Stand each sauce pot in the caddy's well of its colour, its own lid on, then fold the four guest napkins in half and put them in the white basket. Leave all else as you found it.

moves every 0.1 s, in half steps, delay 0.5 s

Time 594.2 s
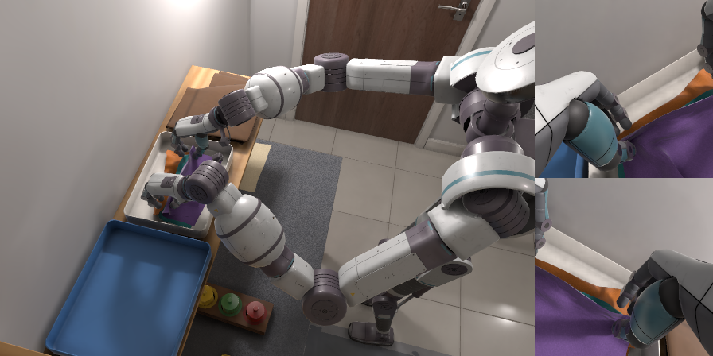C554 R451779475485599497404486523023t521535653i530581654m506577654e564760550 L440778429488599509596514477024t521465653i530419655m506421655e551793368

hold
R500496500 L500496500
R500490500 L500490500
R500480500498500500500 L500480500
R502472500 L500472500
R506468499500500498500 L506466499500500498500
R512466497500500496500 L512466497
R521472494499500494500 L521472494499500494500
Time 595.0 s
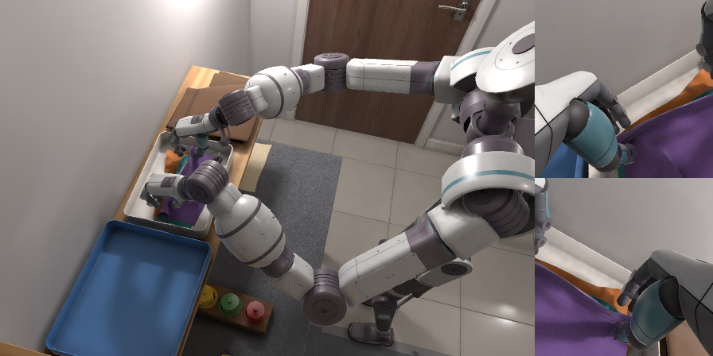C554 R451779475485599497404486522027t521535653i530581654m506581654e563760550 L440778429488599509596514477027t521466653i530419655m506419654e551793368

R529478493499500492500 L529480491497500492500
R531486493497500492500 L531486493497500492500
R527492493497500492500e499492506 L529492493499500492500
R521498494499500494500 L521496494499500494500
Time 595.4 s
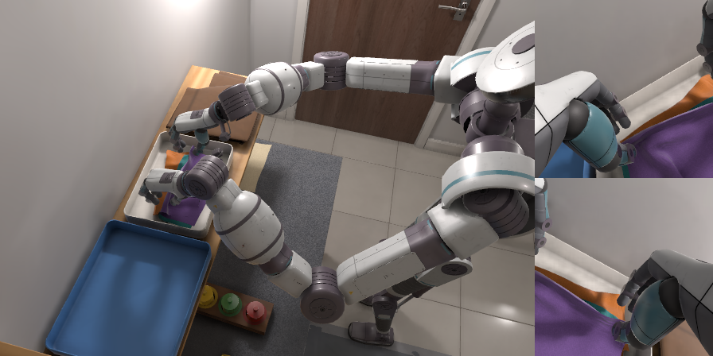C554 R452773475485599497404486523027t521535653i530581654m506581654e563758550 L441773429488599510596514477027t521465653i530419655m506419654e549790369

R512498497500500496500 L510498497498500496500
L504500498
R500500500 L502500500500500498500
R500500500 L500500500
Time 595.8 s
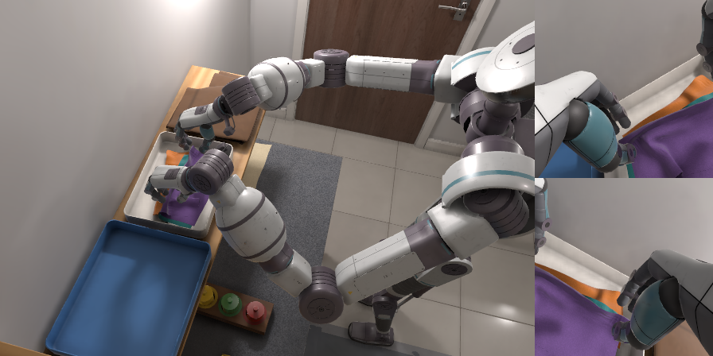C554 R457768474490599495403491523027t521535653i530581654m506581654e562756551 L447768427493599508597509477027t521465653i530419655m506419654e547789368

hold
hold
hold
R502504500 L502504500
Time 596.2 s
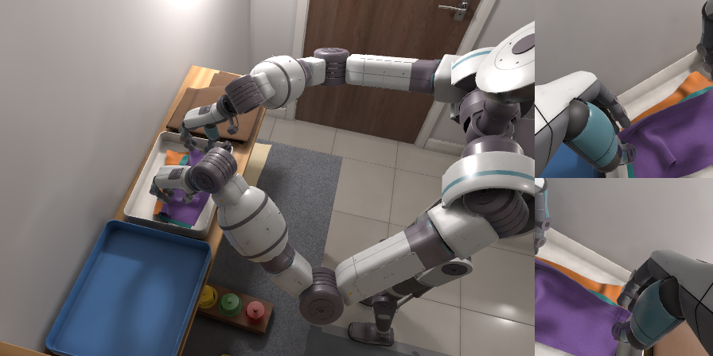C554 R461768473493600495403494523027t521535653i530581654m506581654e562755551 L450767427496600508597506477027t521465653i530419655m506419654e547788367

R504508500 L506508503502500502500
R508516501500500502500 L510516505502500504500
R510522501 L512524505503500506500
R512530503500500502500 L513530505503500506500
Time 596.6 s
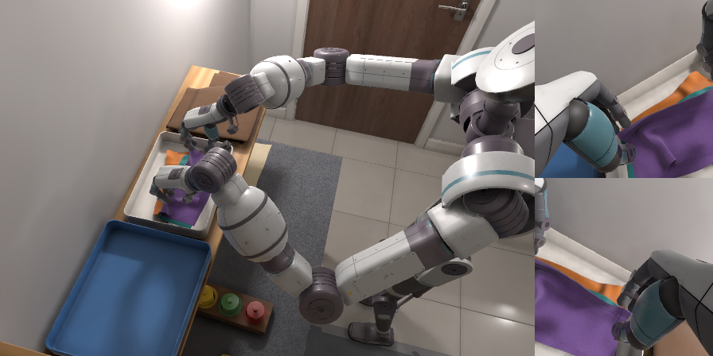C554 R461768473493600495403495523027t521535653i530581654m506581654e562755551 L450767427496600508597505477027t521465653i530419655m506419654e547788367

R512532503 L513534505503500506500
R510536503 L512536503501500506500
R508538501 L508536501502500504500
R506536501 L504532500502500504500
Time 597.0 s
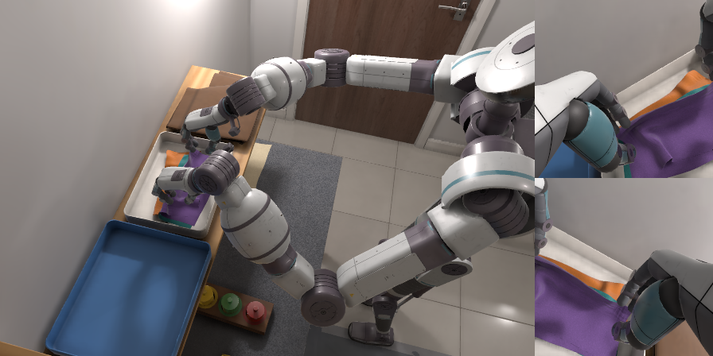C554 R461769473493600495403494523027t521535653i530581654m506581654e563756552 L451769427495600509597507477027t521465653i530419655m506419654e549790366

R504530500498500498500 L502528500
R502522500 L500520500
R502512502500500498500 L500512500
L500506500
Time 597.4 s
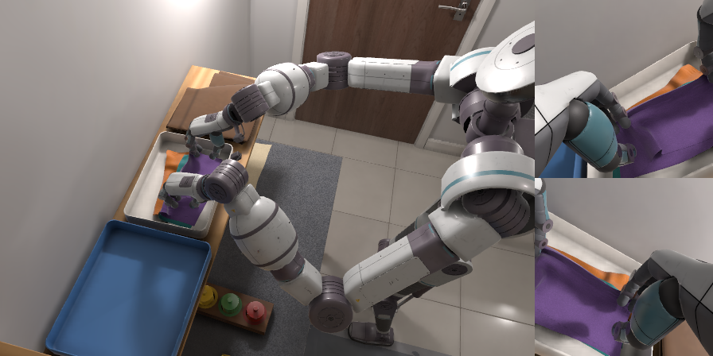C554 R464777474492600495403493523027t521535653i530581654m506581654e566761554 L454777428490599510597512478027t521465653i530419655m506419654e555797365

R500504500
hold
hold
hold
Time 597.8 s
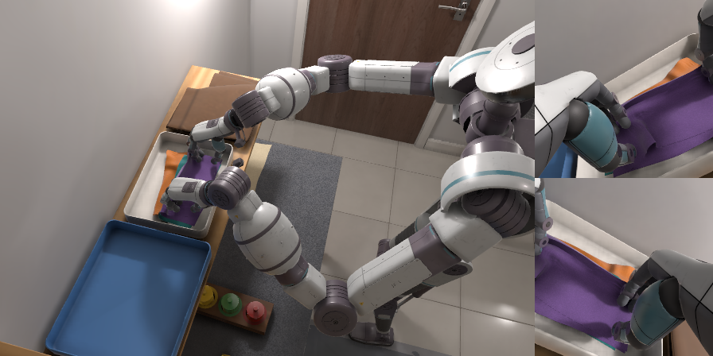C554 R465783474493600494403494523027t521535653i530581654m506581654e567765554 L454782428488599511596514478027t521465653i530419655m506419654e559801363

R500502500 L500502502
R500504500 L500504500
R500506500 L500504500
R500506500 L500502500
hold
L500502500
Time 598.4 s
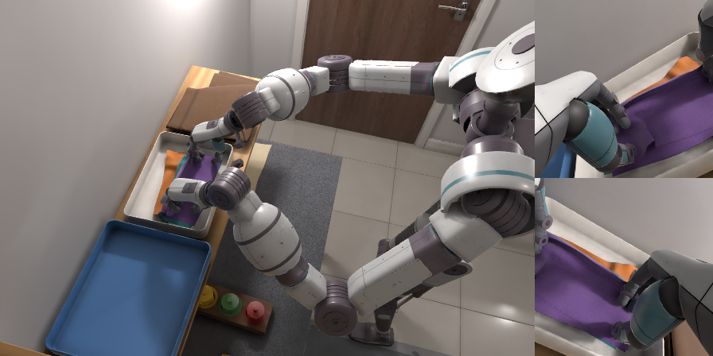C554 R465784474493600494403495523027t521535653i530581654m506581654e567765554 L454783428488599511596514478027t521465653i530419655m506419654e559801363

Rt501500500
hold
hold
R500504500
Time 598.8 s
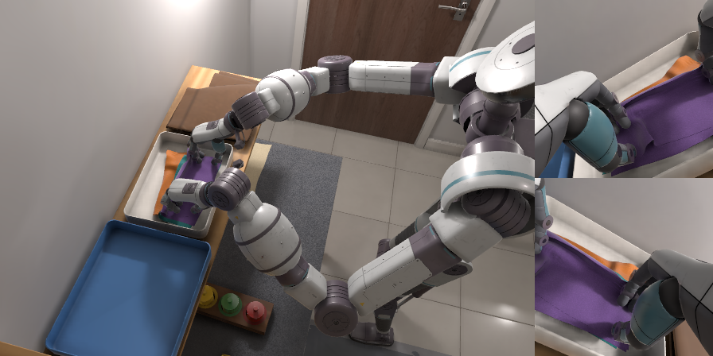C554 R465785474493600494403495523026t521535653i530581654m506581654e568766554 L454783428488599511596514478027t521465653i530419655m506419654e559801363

hold
R500504500
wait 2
Rt501499501
L498502498500502500500
L498502496500504500500
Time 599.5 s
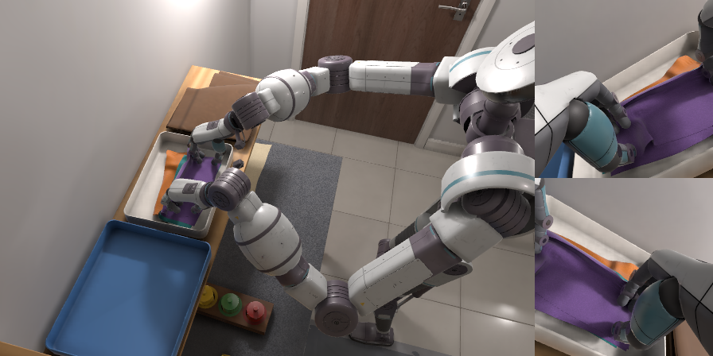C554 R465785474493600494403495523026t521535653i530581654m506581654e568766554 L454783428488599511596514478027t521465653i530419655m506419654e559801363

L497502492500506500500
L495500489500508500500
Rt500498500 L495500489500510500500
L497500490500512500500
L497500490500512500500
L495500489500510500500
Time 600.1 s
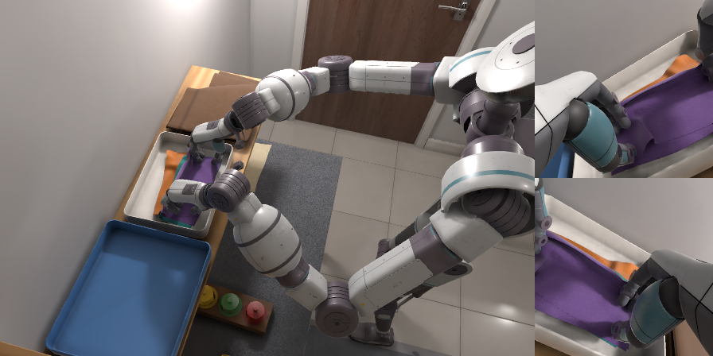C554 R465785474494600494403495523026t522535653i530581654m506581654e568766554 L454784428488599511596514476027t521465653i530419655m506419654e560801363

L495500491500508500500
L496500496500506500500
L498500498500504500500
hold
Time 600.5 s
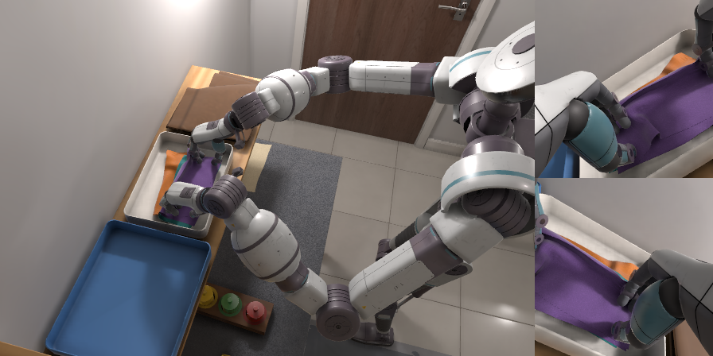C554 R465785474494600494403495523026t521535653i530581654m506581654e568766554 L453784426489599512594514468027t521465653i530419655m506419654e560800360

hold
hold
L500498502
Rt500498501 L500494504500498500500
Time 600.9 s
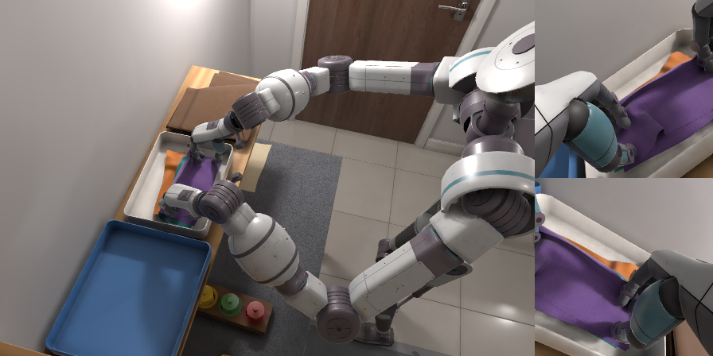C554 R465785474493600494403495523026t521535653i530581654m506581654e568766554 L453784424490599512592514463027t521465653i530419655m506419654e560799359

L501490506500492500500
L503490510500488500500
Rt501498500 L506496517500484500500
L506502519500482500500
L504510515500486500500
L503514508500492500500
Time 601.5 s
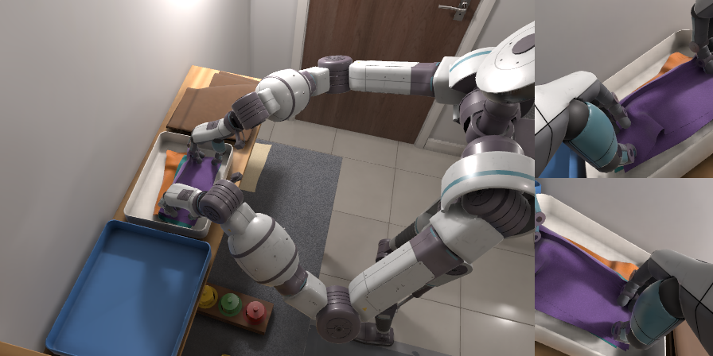C554 R465785474493600494403495523026t521535653i530581654m506581654e568766554 L453783424490599512592514463027t521465653i530419655m506419654e559799359

L500514504500496500500
L498508500
hold
hold
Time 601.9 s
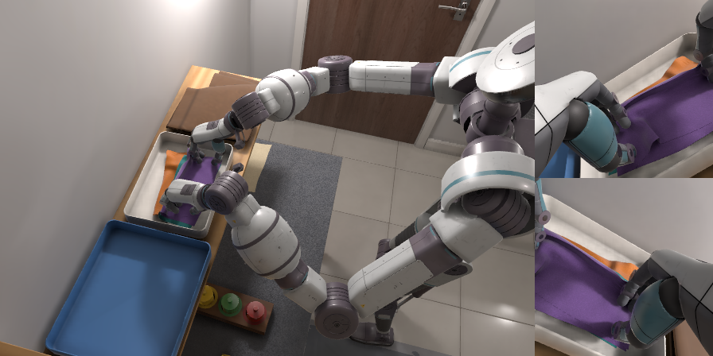C554 R465785474493600494403495523026t521535653i530581654m506581654e568766554 L454782427489599511595514474027t521465653i530419655m506419654e559800362

hold
Lt500500501
Rt500498500
hold
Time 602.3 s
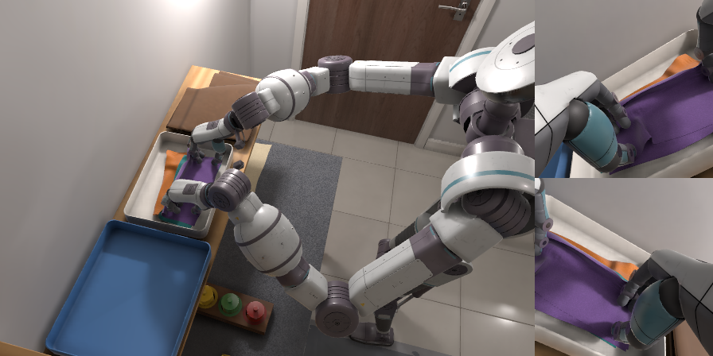C554 R465785474493600494403495523026t522535653i530581654m506581654e568766554 L454784429488599511596514477026t521465653i530419655m506419654e560802363

L498504498500502500500
L496504496500504500500
Rt500503500i500498500m500499500 L497504492500506500500
Rt500507499i500496499m500498499 L495502489500508500500t499501500
Rt500507499 L495502489500510500500
Rm500498499 L495502489500510502500t498502500
Rt500501500m500499500 L495502489500510502500
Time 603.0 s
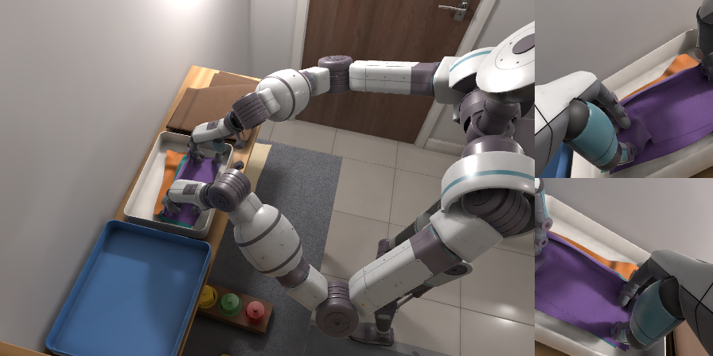C554 R465785474493600494403495523027t522535653i530581654m506581654e568766554 L454784428488599511596514476026t522465654i530419655m506419654e560801363

Rt500498501i500501501 L495504489500508500500
L495504489500508500500
Rt499497501 Lt498502500
Rt499498500 L498502496
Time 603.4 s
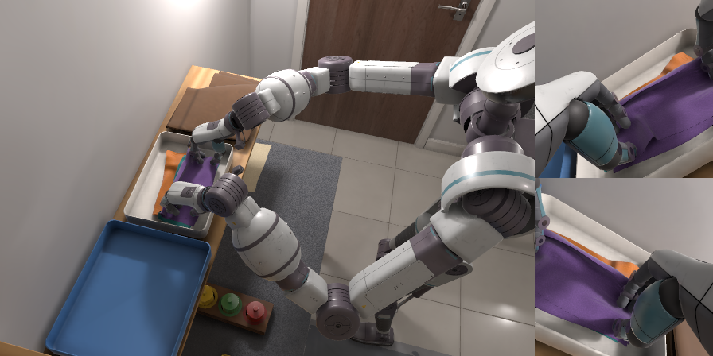C554 R465785474493600494403495523019t522540652i530578654m506580654e568766554 L454784427489599511595514472025t522464654i530419655m506419654e560801361

Rm500499501 L498502498500502500500
hold
Lt498501500
Rt499498501
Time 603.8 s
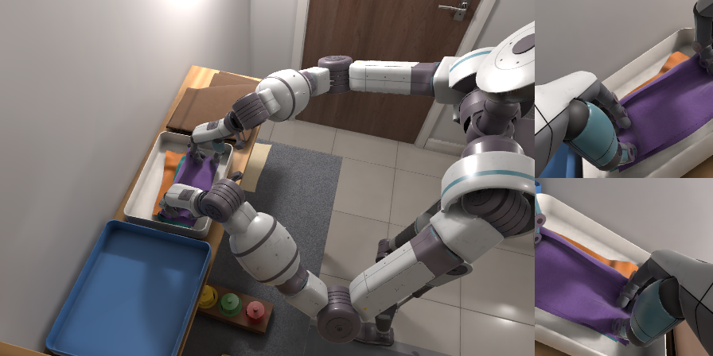C554 R465785474493600494403495523018t522540653i530579654m506579654e568766554 L453784424489599512593514465026t522465653i530419655m506419654e560800359

hold
R500498500e500492504 L498498500
R500492500 L498492500500498498500
R498478500 L498478502
R496466500 L498468504498496498500t501500500
R490456501t500498500i500501500m500502500 L493458505498494496500
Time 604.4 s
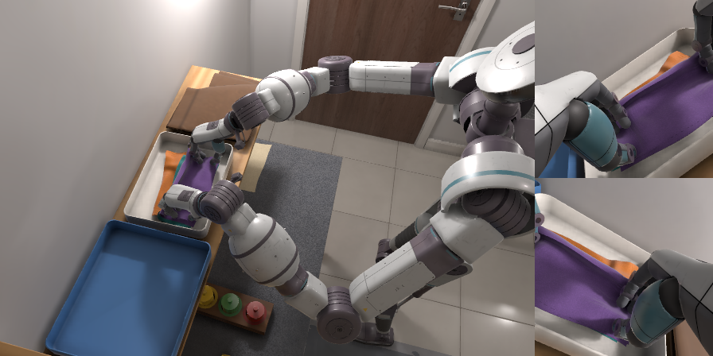C554 R465785474493600494403495523019t522540652i530579654m506578655e568766554 L453784424490599512592514464027t521466653i530419655m506419654e560799358

R486456500t500497500i500502500m500503500 L487456507497490494500
R478460500500500498500 L479458510497488494500t501499500
R470464501 L474464513497488494500
R466472502500500498500t500499500 L468472513497490494500
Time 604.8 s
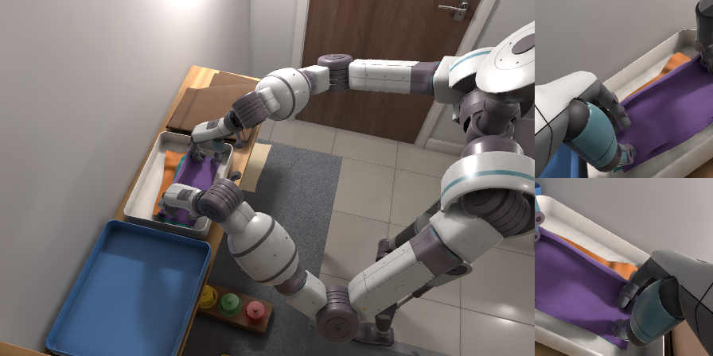C554 R465783474493600494403495523020t522538653i530579654m506578655e567764555 L452782424491599512593513465027t520466653i530419655m506419654e559798359

R468484503 L468482513497492494500
R476492501e491484491 L477492510498494496500
R484496502500500500500 L485496506
hold
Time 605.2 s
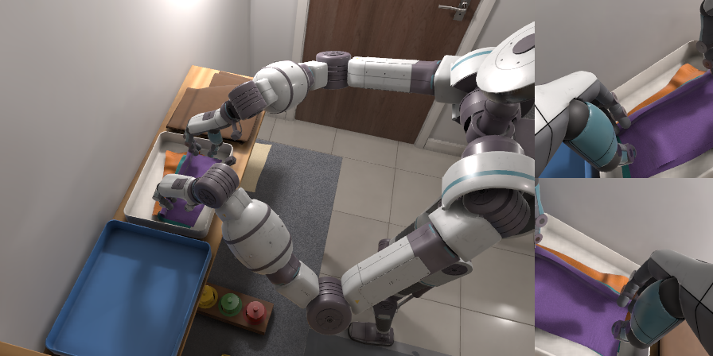C554 R462773474494600494403495523025t521536653i530580654m506581655e564759552 L450773425494599510595509471027t521466653i530419655m506419654e551792363

L500500500500500500500
hold
hold
R500504500 L500504500
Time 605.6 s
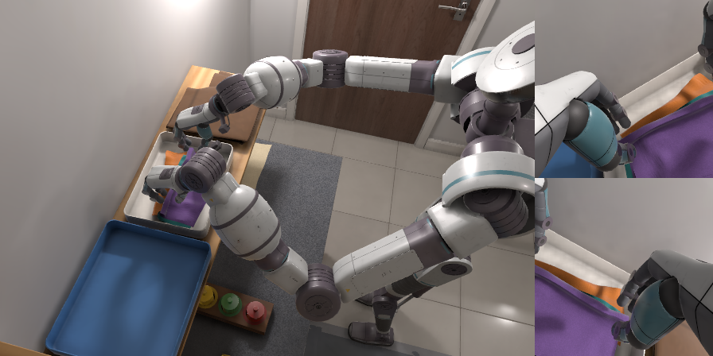C554 R455769474495600495403496523026t521535653i530581654m506581655e561754549 L444769428498600508597504477026t521465653i530419655m506419654e545785368

R502510498 L502510498
R504516498500500498500 L504516496498500498500
R504522498 L507522495
R502530498500500498500 L504530496498500498500
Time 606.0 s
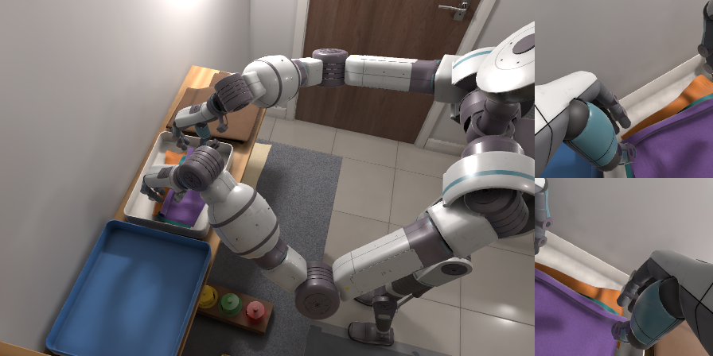C554 R455769474495600495403496523026t521535653i530581654m506581655e561754549 L443768428498600508597504477026t521465653i530419655m506419654e544785369

R502536498500500496500 L502536496
R498536500 L498534500500500498500
R494532501498500498500 L496534500500500498500
R494532501 L494532501498500498500
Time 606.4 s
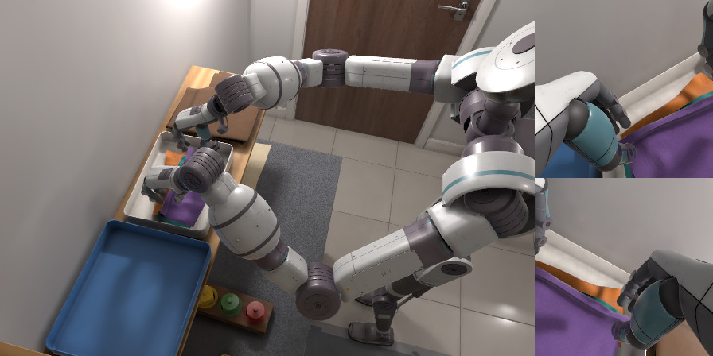C554 R455771474495600495403497523026t521535653i530581654m506581655e561755549 L444770428498600507597503477026t521465653i530419655m506419654e545786369

R494528501 L492526503
R494518501 L492516503
R496510502 L496512502
R498504500500500498500 L498506500
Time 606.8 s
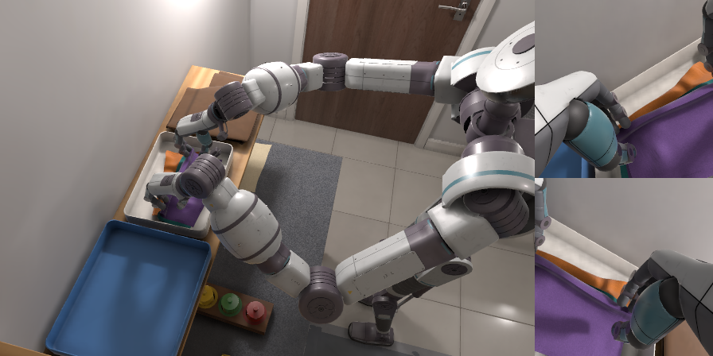C554 R455777474497600495403499523026t521535653i530581654m506581655e562758548 L444777427500600507597502477026t521465653i530419655m506419654e548789368

hold
R500500500500500500500
L500500500500500498500
hold
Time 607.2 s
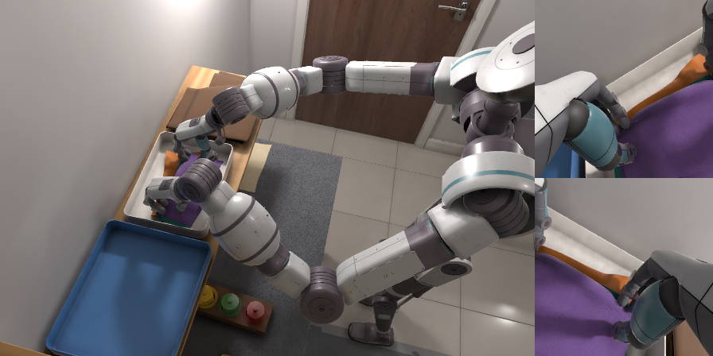C554 R454783474498600494403500523026t521535653i530581654m506581655e563761548 L443782428501600506597501477026t521465653i530419655m506419654e548790368

hold
hold
hold
R500494500 L500494500
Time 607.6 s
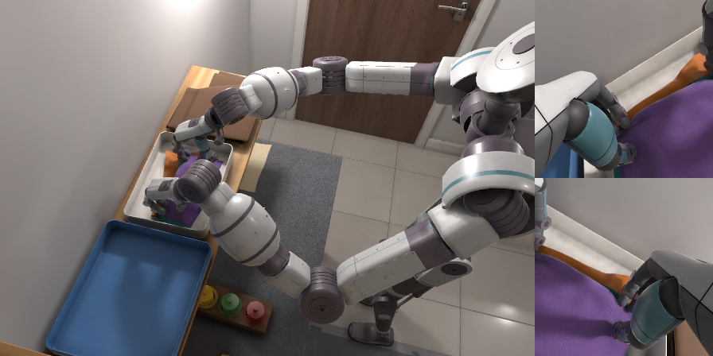C554 R454783474499600494403500523026t521535653i530581654m506581655e562761547 L443783427501600506597501477026t521465653i530419655m506419654e549790368

R500486500e496488504 L500488500
R500474500500500502500e496482504 L500474500500500502500
R502466500e496482504 L502464500502500502500
R506456499502500504500e496480504 L506454499502500504500
R510452499502500504500e495482508 L512454497502500504500
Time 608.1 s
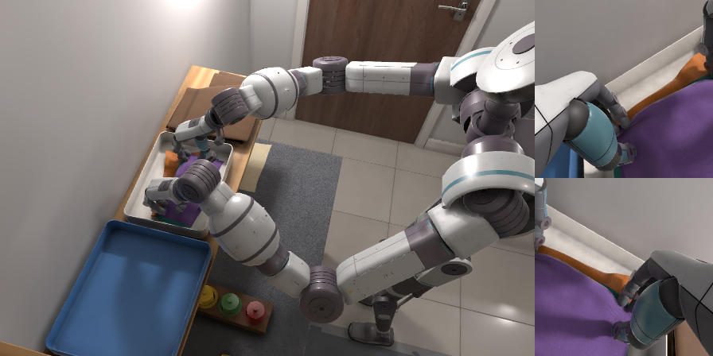C554 R454783474499600494403500523026t521535653i530581654m506581655e562761547 L443783427502600506597500477026t521465653i530419655m506419654e548790368

R521452496501500506500e501486512 L521454496501500506500
R528458497501500508500 L528456497501500508500
R533464495503500508500 L533464495501500508500
R533472495501500506500 L533474495501500506500
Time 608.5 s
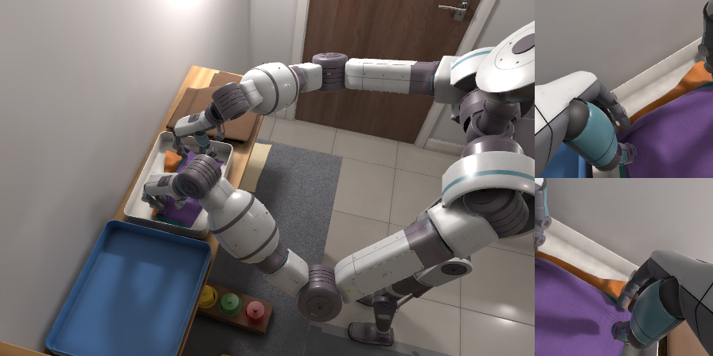C554 R454777474497600494403499523026t521535653i530581654m506581655e562758548 L443776428500600507597502477026t521465653i530419655m506419654e547788368

R523482496502500504500 L525484497502500504500
R512490499502500502500 L512490497502500504500
R506498499 L504496500
hold
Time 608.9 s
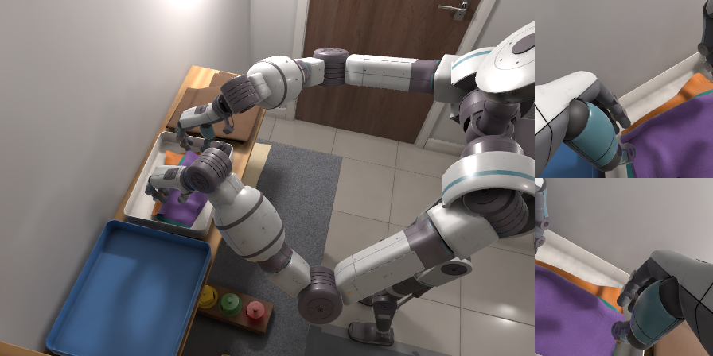C554 R458767474492600495403493523026t521535653i530581654m506581655e562755551 L447767427494600508597507477026t521465653i530419655m506419654e547787367

hold
L500500500
hold
hold
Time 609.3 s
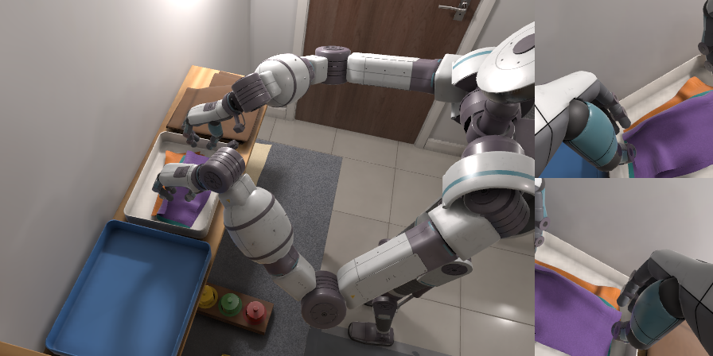C554 R463764473488599497403489523026t521535653i530581654m506581655e563755553 L452764426491599509597511478026t521465653i530419655m506419654e549788364

R498500500
hold
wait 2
R512496497500500504500t500497500i500504500m500504500 L510496497500500502500t500504500i500497500m500497500
R525494495501500506500t500493500i500507500m500507500 L525494495502500504500t500507500i500493500m500493500
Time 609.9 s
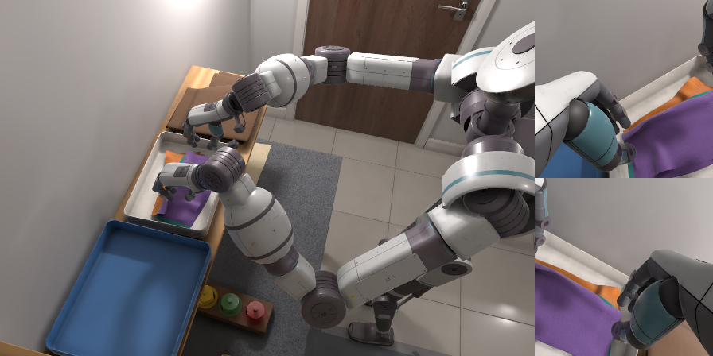C554 R463764473489599497403490523026t521535653i530581654m506581655e563755553 L452764426491599509597511477026t521465653i530419655m506419654e549788364

R547492491503500510500t500490500i500510500m500509500 L549492491503500510500t500510500i500491500m500491500
R570490487505500513500i500507500e519510530 L570490487502500514500t500507500m500493500
R590490490504500515500t500496500e524512537 L588492485502500514500
R599492493503500512500e526514535 L598494490503500512500
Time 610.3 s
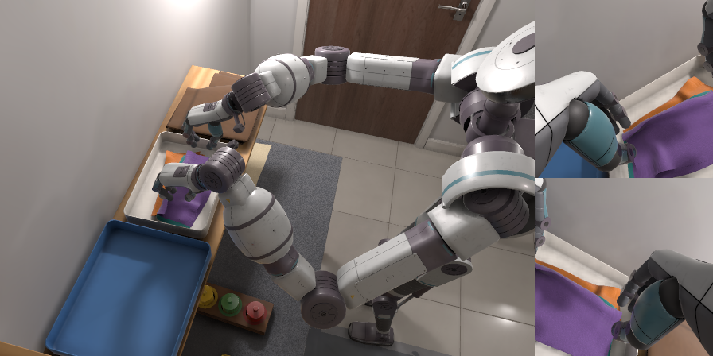C554 R463764473489599497403490523026t521535653i530581654m506581655e563754553 L452764426491599509597511477026t521465653i530419655m506419654e549788364

R603504497501500506500e527518531 L601502495
R600510503502500500500 L600510503
R595520512 L595522510500500498500
R591530518 L593530516
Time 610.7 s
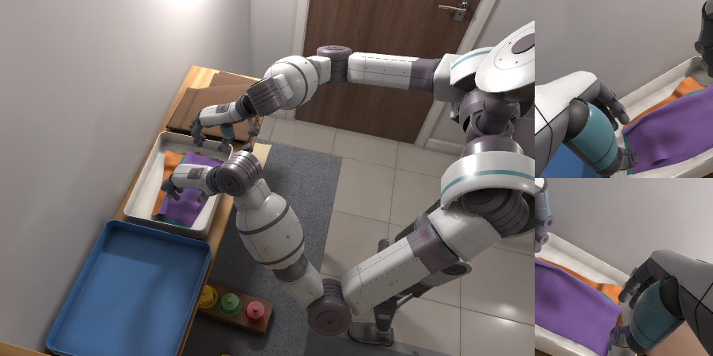C554 R472763472481598498404482522044t521526653i530590654m506590655e566757557 L461762425484598510596518478044t521474653i530410655m506410654e554794360

R588540526501500494500e542524541 L588538524498500496500
R585542533 L583544533
R576550544 L574552542498500496500
R567560549500502496500 L565560549
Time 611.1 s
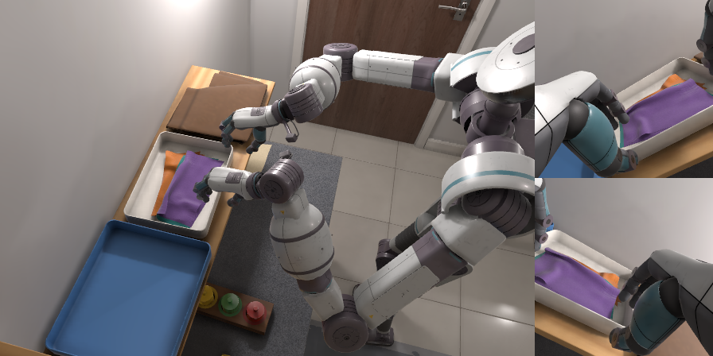C554 R493762471474597500406475522046t521525653i530591654m506591655e572761564 L482762424477597511594525478046t521475653i530409655m506409655e565801353

R559564553503502494500 L556562554496502498500
R553566554e577518555 L550566556496502498500
R546570555502502496500e582514557 L544568555
R542572557e587512556 L540570559
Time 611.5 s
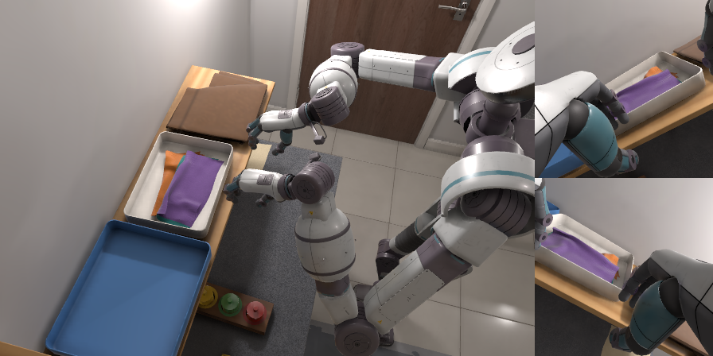C554 R510768475476597500405476522046t521525653i530591654m506591655e581766573 L499768428478597511595524478046t521475653i530409655m506409655e574809352

R536574560500502498500e591510554 L534572562498502498500
R527574563e593504552 L527574565
R521572567500502500500e593496548 L519574566
R515572568e592490544 L515572568500502502500
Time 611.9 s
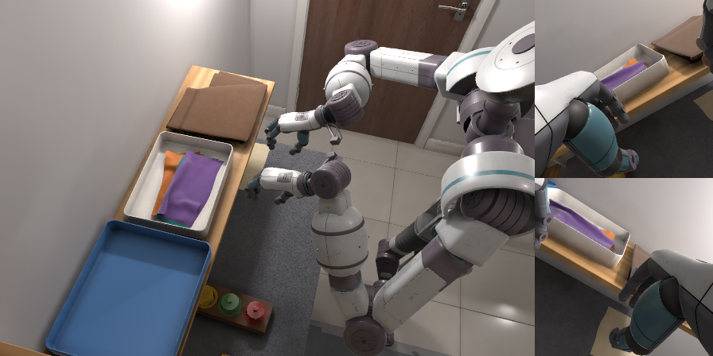C554 R524781486478597501405478522046t521525653i530591654m506591655e597772585 L512781438479597509595523477046t521475653i530409655m506409655e583817355

R513572570500502502500e588486540 L511570568
R511574570 L509572569502502502500
R509572569500500504500 L504574571502502504500
R504570571502500504500 L502572571501502506500
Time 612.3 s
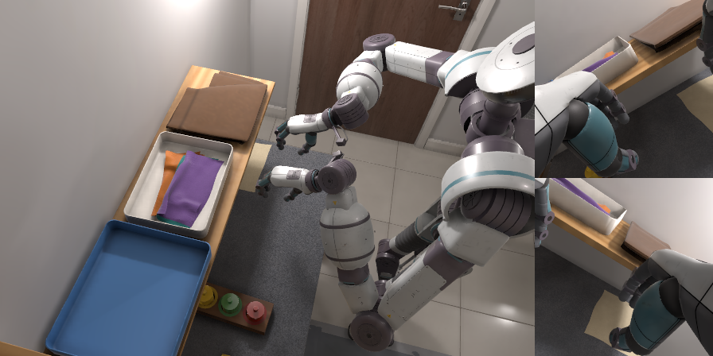C554 R533798500479598502405479524046t521525653i530591654m506591655e616774596 L521798453480598508595521476046t521475653i530409655m506409655e591824361

R502572571502502504500 L500570570e523516531
R498572570501502506500 L496570570504502504500e518514534
R489568569 L484568571503502506500e512512536
R480568570500502504500 L476568570e506510541
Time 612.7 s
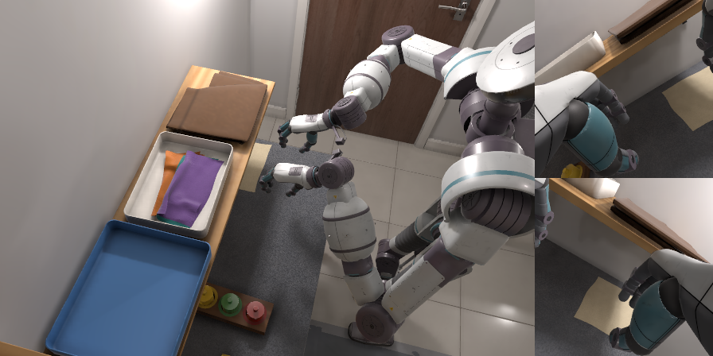C554 R536814514478598503406478525046t521525653i530591654m506591655e635772605 L523814467480598509594522475046t521475653i530409655m506409655e598829368

R464560569499502506500 L460558568503500506500e493504546
R453556565501500506500 L451556563503500506500
R450548555502500504500 L450548557e472494535
R453536547502502504500 L451536547502502504500e448480517
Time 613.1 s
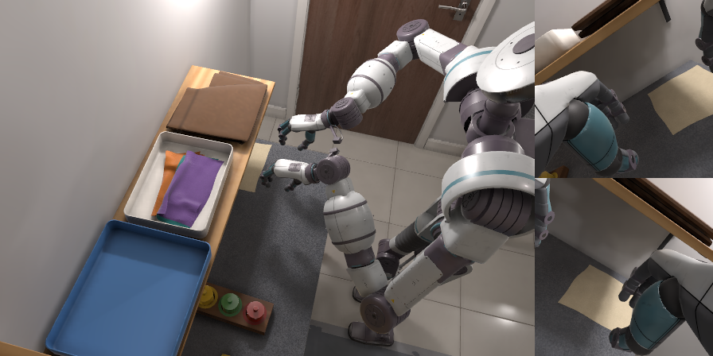C554 R536829530475597504407475525046t521525653i530591654m506591655e649769610 L523829483477597510593525475046t521475653i530409655m506409655e603832376

R464524532 L462524532e453480505
R480516518500500504500 L474516515502500502500e477490504
R491506507 L489504507
hold
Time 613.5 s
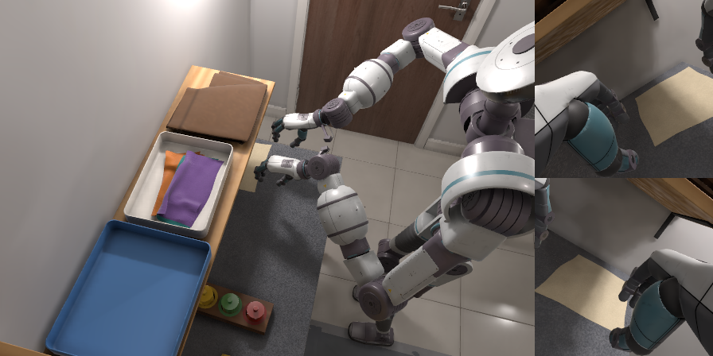C554 R529843544472596504407472525046t521525653i530591654m506591655e653769610 L516843497473596511592529475046t521475653i530409655m506409655e602834386

hold
hold
hold
hold
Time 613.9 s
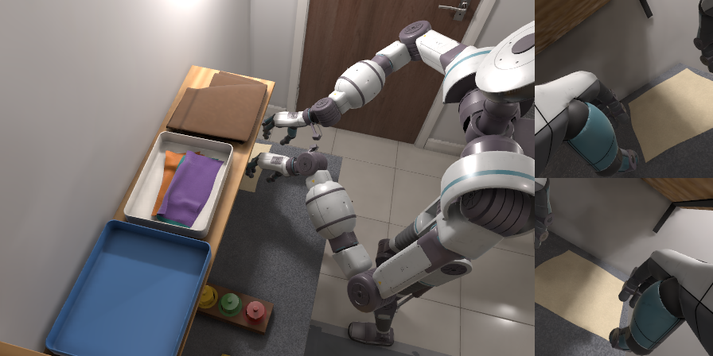C554 R521848551470595505408470526046t521525653i530591654m506591655e651771609 L509849505472595511592530474046t521475653i530409655m506409655e594831389

R496500502 L494500501
R489502505 L489502507
R477506512 L479506512
R466512516500500498500e476502497 L468510517
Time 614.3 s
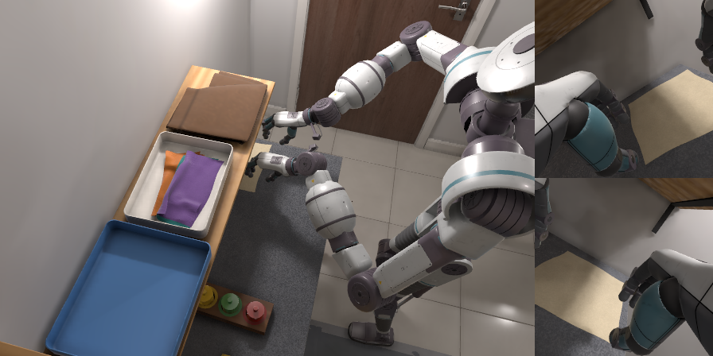C554 R521849552469595505408469526046t521525653i530591654m506591655e651771609 L508849505471595511592531474046t521475653i530409655m506409655e594831389

R458514520e470502495 L460516520
R453516521500498498500 L455518521500500498500
R452516519 L451514523
R454520519498500498500 L454520519500498496500
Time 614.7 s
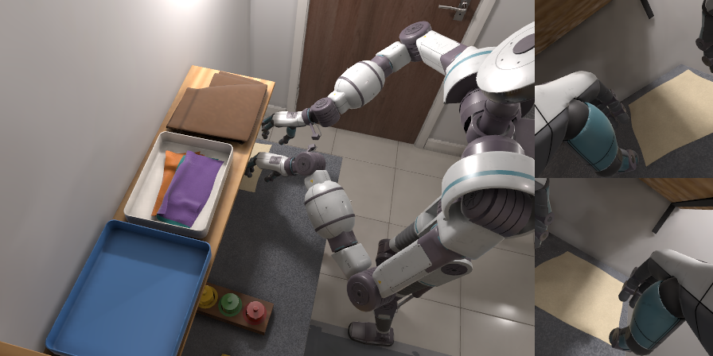C554 R520849552469595505408469526046t521525653i530591654m506591655e650771609 L507849506471595511592531474046t521475653i530409655m506409655e593830390

R454524517498500498500 L456524517e473486525
R450520517498500498500 L452520517500500498500
R450524513498500496500 L452524515498500496500
R452524513499500494500 L452526513499500494500
